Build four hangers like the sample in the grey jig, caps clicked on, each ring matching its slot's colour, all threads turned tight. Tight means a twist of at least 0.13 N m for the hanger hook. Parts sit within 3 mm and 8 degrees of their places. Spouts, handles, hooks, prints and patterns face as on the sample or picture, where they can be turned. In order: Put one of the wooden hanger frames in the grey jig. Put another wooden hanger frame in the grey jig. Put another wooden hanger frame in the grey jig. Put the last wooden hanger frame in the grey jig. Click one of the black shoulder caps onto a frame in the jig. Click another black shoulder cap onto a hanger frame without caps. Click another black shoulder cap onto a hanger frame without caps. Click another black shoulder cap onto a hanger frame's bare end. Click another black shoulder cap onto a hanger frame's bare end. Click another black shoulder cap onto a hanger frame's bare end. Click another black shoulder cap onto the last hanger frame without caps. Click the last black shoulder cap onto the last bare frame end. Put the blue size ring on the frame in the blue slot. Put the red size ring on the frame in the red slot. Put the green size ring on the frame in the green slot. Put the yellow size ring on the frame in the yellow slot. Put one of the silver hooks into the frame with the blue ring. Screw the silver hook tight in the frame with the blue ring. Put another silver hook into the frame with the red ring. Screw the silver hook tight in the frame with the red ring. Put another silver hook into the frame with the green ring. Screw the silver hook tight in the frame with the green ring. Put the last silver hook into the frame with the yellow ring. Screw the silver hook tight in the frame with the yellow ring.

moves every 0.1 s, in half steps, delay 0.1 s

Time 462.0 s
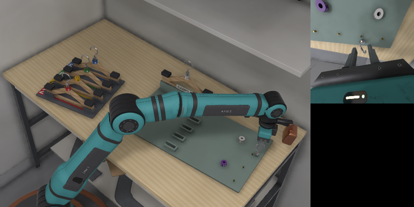C543 R611823526500600500526500597032

R500552500500460500500
R497540500501468499500
R497526500501478499500
R497512500
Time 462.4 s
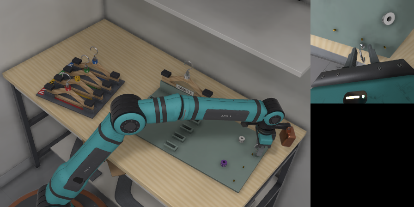C543 R611832526500600500505500600032

hold
R497500500500498500500
hold
R499496499500500500468
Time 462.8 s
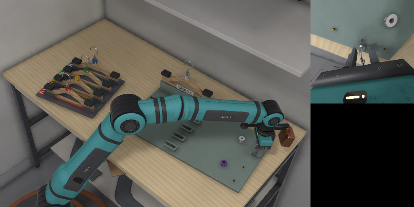C543 R611833526500600500501500600032

R499496499
hold
hold
hold
